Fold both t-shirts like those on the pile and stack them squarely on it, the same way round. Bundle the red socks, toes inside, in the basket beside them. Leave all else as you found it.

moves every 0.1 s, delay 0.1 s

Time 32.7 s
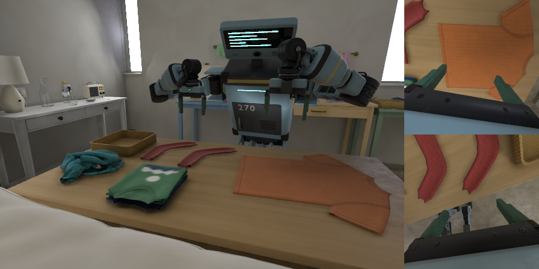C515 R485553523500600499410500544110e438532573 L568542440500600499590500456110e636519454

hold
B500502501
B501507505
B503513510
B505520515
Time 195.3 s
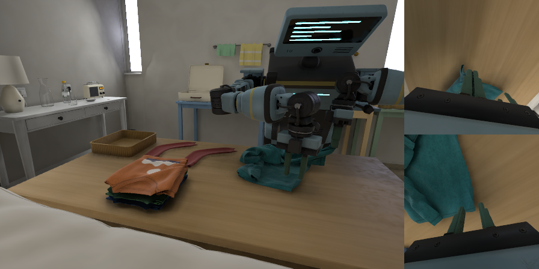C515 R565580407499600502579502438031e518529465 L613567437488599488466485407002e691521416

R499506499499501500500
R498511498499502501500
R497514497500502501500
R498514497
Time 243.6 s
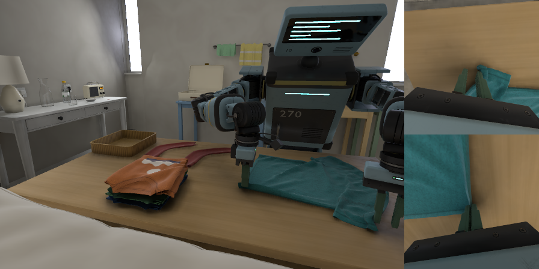C515 R528587406500600500469500405002e501538477 L600585357498600495418501557030e652530418

L500499500500498500500
hold
hold
L501495502500497500500
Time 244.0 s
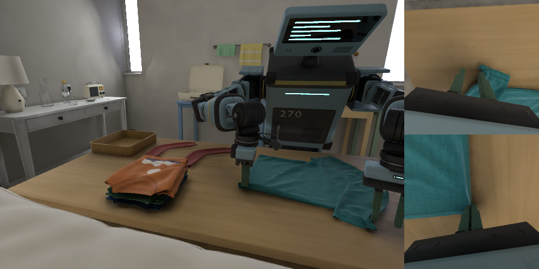C515 R528587406500600500469500405002e501538477 L600585357498600495417501556030e652530418

L503489504500494500506
L506482506501489500500
L507479508501485500510
L507482509501484500500
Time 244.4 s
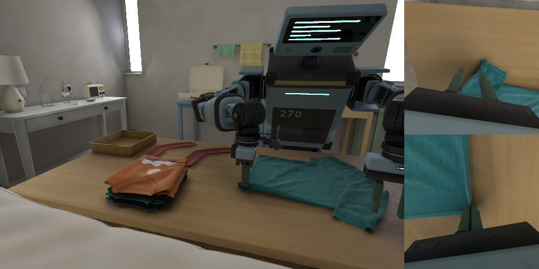C515 R528587406500600500469500405002e501538477 L602579359499600496411501545040e655528417

L507489510502484500500
L507496511502483500500
L508500511501483500503
L508500512501484500500e518502498
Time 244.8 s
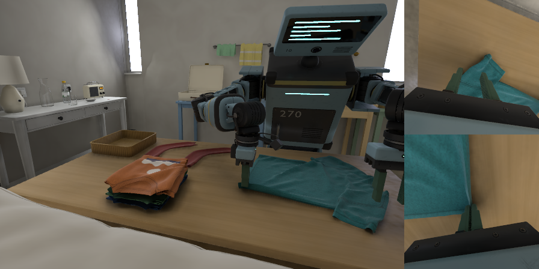C515 R528587406500600500469500405002e501538477 L606575364500600497402500518043e664529415

L508500512501484500500
L508500512501484500500
L508501513501484500503
L508501514501483500500
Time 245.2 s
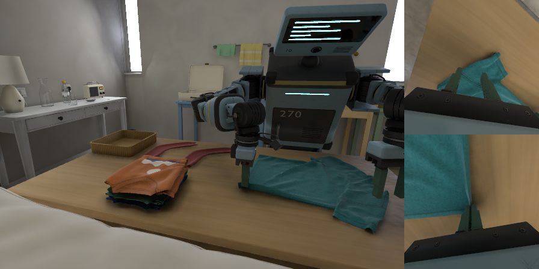C515 R528587406500600500469500405002e501538477 L609575369500600498400500496046e670529414

L509501514501483500500
L509501513501484500500
L508502513501484500500
L508501513501484500500
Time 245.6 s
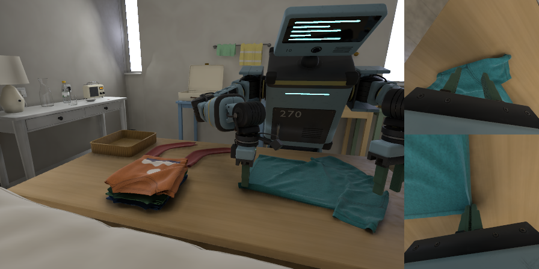C515 R528587406500600500469500405002e501538477 L613576376500600499405499468046e678533414

L509501514501484500504
L509502514501483500500
L509504513501483500500e513502501
L510507514501484499500
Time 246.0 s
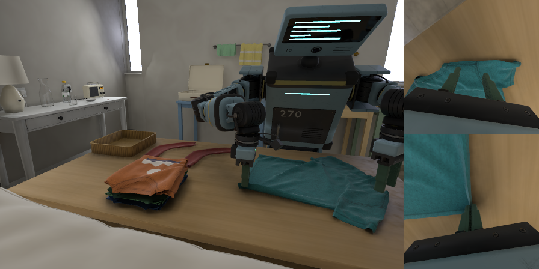C515 R528587406500600500469500405002e501538477 L616576381500600499415499448050e683535415

L511510514501484499500
L509515513500484500500
L507517510500484500500
L504518507500490500500
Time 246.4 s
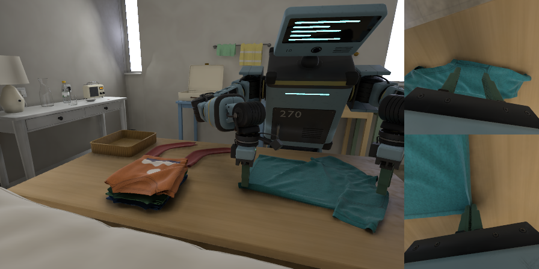C515 R528587406500600500469500405002e501538477 L620582387500600500430500429050e689538416

L502516503500496500500
L501513501
L500509500
L500506500
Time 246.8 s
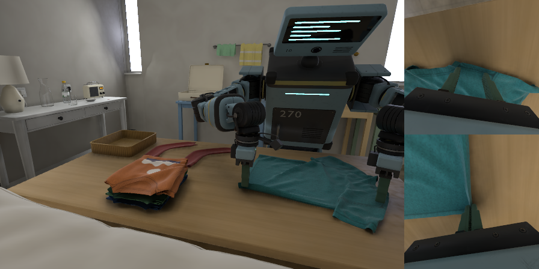C515 R528587406500600500469500405002e501538477 L621588388500600500435500424050e691541417

hold
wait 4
L500501500
hold
L500502500
